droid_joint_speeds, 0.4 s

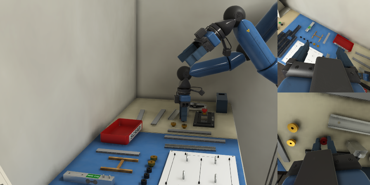R joints -22 31 45 0 -76 0, 561 -23 19, 0 0 -100, 37 -93 0, 25. L joints 26 2 140 0 -93 0, 479 408 362, 68 33 -66, 43 -90 0, 94. Torso joints 830. Base. Camera 268 1574 497, 31 -93 -21, -95 -31 0

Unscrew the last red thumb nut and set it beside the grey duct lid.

[-0.01, -0.06, 0.16, -0.01, -0.09, 0.01, 0.58, 0.00, -0.01, 0.01, 0.00, 0.00, 0.00, 0.00, 0.000, 0.000, 0.000, 0.000]
